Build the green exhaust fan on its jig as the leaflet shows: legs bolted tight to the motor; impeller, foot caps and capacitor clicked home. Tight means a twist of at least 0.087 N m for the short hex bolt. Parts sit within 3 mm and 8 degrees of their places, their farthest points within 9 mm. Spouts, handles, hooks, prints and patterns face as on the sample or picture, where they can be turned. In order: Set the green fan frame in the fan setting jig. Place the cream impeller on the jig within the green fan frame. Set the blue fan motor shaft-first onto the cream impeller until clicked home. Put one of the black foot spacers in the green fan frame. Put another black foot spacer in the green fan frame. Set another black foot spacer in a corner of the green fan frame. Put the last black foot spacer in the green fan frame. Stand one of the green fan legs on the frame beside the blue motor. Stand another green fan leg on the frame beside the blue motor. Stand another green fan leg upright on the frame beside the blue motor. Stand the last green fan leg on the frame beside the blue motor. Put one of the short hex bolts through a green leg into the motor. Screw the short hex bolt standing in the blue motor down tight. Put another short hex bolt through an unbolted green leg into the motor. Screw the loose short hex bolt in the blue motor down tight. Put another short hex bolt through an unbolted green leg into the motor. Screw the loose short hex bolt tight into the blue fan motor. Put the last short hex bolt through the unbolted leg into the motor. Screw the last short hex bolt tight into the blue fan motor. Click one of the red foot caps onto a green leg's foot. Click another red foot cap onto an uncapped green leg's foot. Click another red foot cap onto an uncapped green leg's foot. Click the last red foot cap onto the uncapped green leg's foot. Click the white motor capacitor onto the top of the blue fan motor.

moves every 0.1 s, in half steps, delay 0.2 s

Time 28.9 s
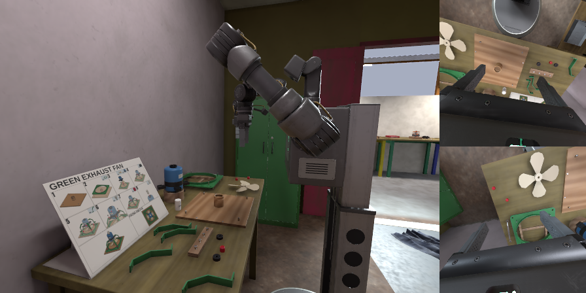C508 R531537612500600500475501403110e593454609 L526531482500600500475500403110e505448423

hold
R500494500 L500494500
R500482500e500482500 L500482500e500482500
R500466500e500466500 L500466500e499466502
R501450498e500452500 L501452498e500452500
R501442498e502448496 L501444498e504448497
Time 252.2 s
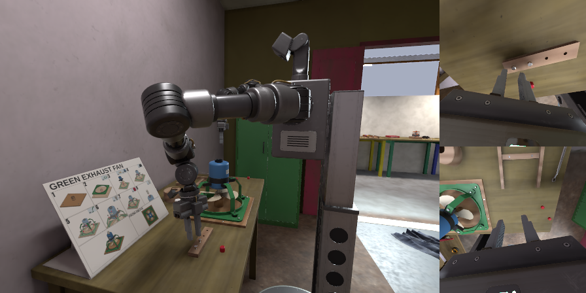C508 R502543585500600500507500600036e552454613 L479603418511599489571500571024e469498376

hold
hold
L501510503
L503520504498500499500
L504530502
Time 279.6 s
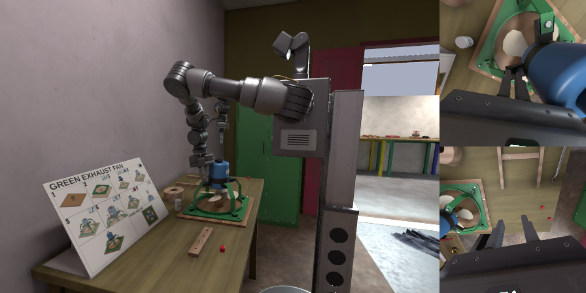C508 R502543585500600500507500600036e552454613 L482578496514599506599486498009e466470443

L498500499516620508500
L498500499517620507500e500502500
L498500499516620508500e499502497
L498500499518620509500
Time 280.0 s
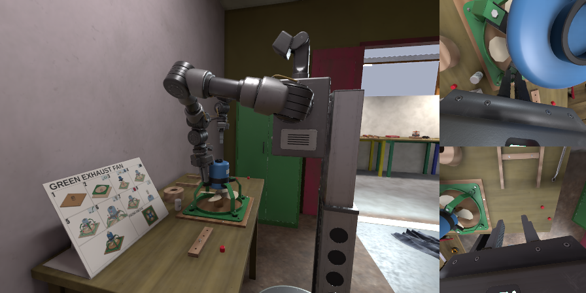C508 R502543585500600500507500600036e552453613 L482578496514599506565496424009e466470443

L498500499516606508507
L497500501504526502500
L497498501491442495500
L500498500486392493500
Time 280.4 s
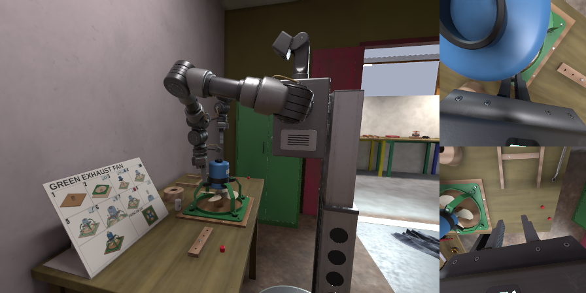C508 R502543585500600500507500600036e552454613 L482578496514599507502506400009e466469444

L499498497484382492500
L501498498484380492500
L500498500481380493500e495516493
L502500501481380493500
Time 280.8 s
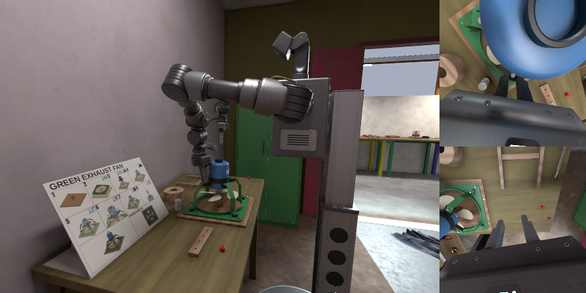C508 R502543585500600500507500600036e552454613 L482578496514599507554498416016e465473441

L501500503483378493500
L500500500484378492500
L499500497484380492500
L499500497484380492500e496518491
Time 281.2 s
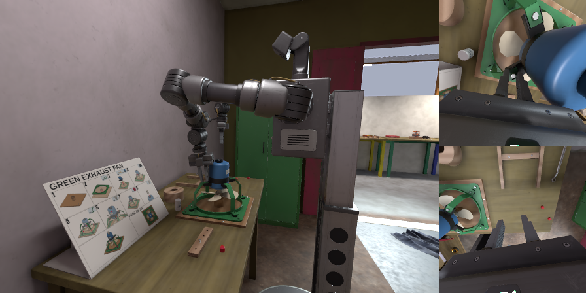C508 R502543585500600500507500600036e552454613 L482577496514599506598487484016e463477439

L502500501481382493500
L502498501481380493500
L502500501483380493500
L498500499484380492500
